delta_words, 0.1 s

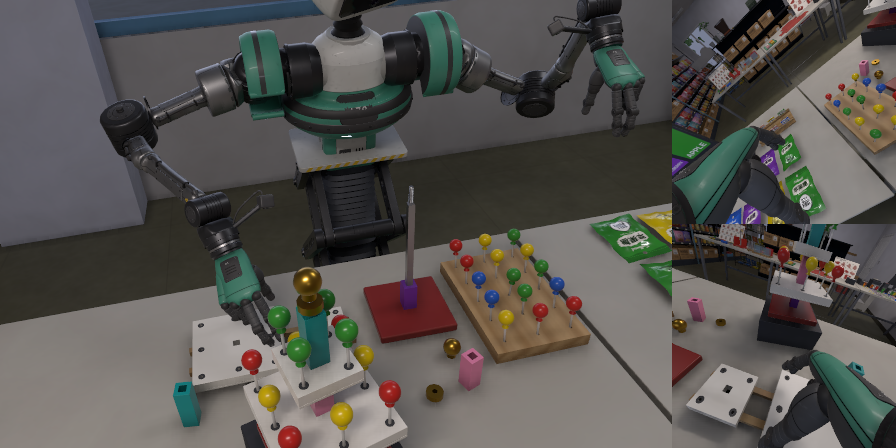R -155 671 708, 36 93 5, 16 -1 -99, 96, tips 15 -10 124, 24 101 126, 6 104 126, -10 40 66, -21 39 60. L 515 459 1014, 0 100 0, -22 0 98, 96, tips 15 9 124, 23 -103 125, 6 -103 125, -10 -40 66, -22 -39 59. Base. Camera 754, -3 56 83, 100 6 0

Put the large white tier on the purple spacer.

R left 51 down 2 near 10 tipleft 1 close 1t500500500i500502500m500500500r500501500l500500500 Lt500500500i500500500m500500500r500500500l501500500 B500500500
